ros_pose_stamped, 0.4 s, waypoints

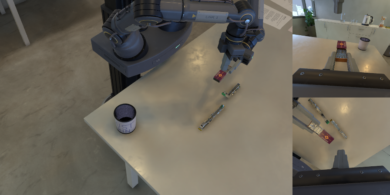R 501 -63 1056, 3 -17 -99, 82 -56 12, 0. L 470 38 948, 9 -98 -18, -100 -9 0, 29. Base. Camera 864 -846 1923, -43 43 -79, 71 70 0
right_pose: {position: {x: 0.5012, y: -0.0625, z: 1.0564}, orientation: {x: 0.883, y: 0.462, z: -0.026, w: 0.082}}
right_gripper: {position: 0.0000}
left_pose: {position: {x: 0.4700, y: 0.0376, z: 0.9479}, orientation: {x: 0.568, y: -0.517, z: 0.472, w: 0.432}}
left_gripper: {position: 0.0289}
base: {forward: 0.0000, left: 0.0000, turn_left: 0.000}

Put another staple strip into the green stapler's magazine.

right_pose: {position: {x: 0.4732, y: 0.0224, z: 1.0864}, orientation: {x: 0.975, y: 0.195, z: -0.007, w: 0.109}}
left_pose: {position: {x: 0.4708, y: 0.0379, z: 0.9474}, orientation: {x: 0.568, y: -0.517, z: 0.472, w: 0.432}}
left_gripper: {position: 0.0225}
base: {forward: -0.0001, left: 0.0000, turn_left: 0.000}
